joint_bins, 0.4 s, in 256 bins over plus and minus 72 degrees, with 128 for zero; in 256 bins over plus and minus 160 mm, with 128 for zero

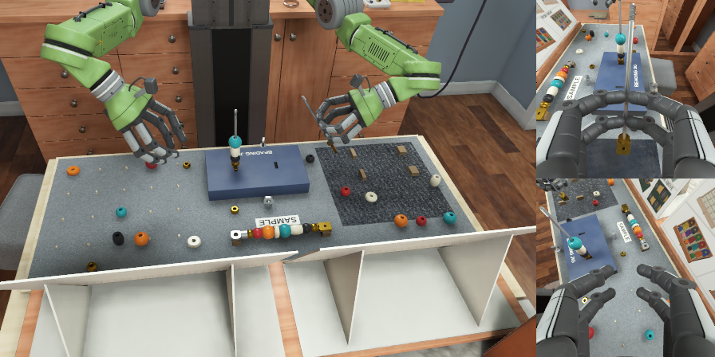R joints 18 -1 84 18 81 -119 49, 590 -189 184, 22 61 -76, 94 -34 0, 30, tips 18 -23 147, 18 23 147, -18 23 147, -18 -23 147. L joints 22 -8 73 27 110 -140 42, 500 153 135, 0 -85 -53, -100 0 0, 0, tips 18 9 130, 18 -7 131, -18 -8 131, -18 8 131. Torso joints 801. Base. Camera 1249 -132 757, -69 16 -71, 16 99 6

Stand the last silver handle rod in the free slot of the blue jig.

128 128 128 128 128 128 128 60 128 128 128 128 128 128 128 128 128 128 128 128 123 135 117 118 150 135 121 0 128 128 128 128 128 128 128 128 128 128 128 128 128 128 128 128
